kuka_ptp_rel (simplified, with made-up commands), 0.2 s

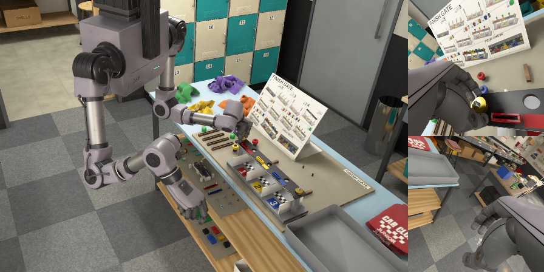R joints 9 18 125 16 -96 10, 481 -330 324, 0 0 -100, 100 0 0, 43, tips 15 18 124, 23 76 125, 5 76 125, -11 40 65, -27 38 59. L joints -6 -5 106 -43 -97 82, 350 350 165, -1 0 -100, -1 -100 0, 32, tips 15 -24 125, 23 -70 125, 5 -70 125, -11 -40 66, -27 -37 59. Torso joints 783. Base. Camera 907 -1070 1203, -39 73 -57, 87 50 4

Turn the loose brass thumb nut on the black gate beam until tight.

R: GRIP(42.3)
L: PTP_REL {A1 -0.27, A2 0.02, A3 0.27, A4 0.16, A5 0.38, A6 0.29}
L: GRIP(22.4)
L: SET_thumb({thumb_x 0.1, thumb_y -5.9, thumb_z 0.0})
L: SET_index({index_x 0.4, index_y 4.8, index_z 0.0})
L: SET_middle({middle_x 0.0, middle_y 4.8, middle_z 0.0})
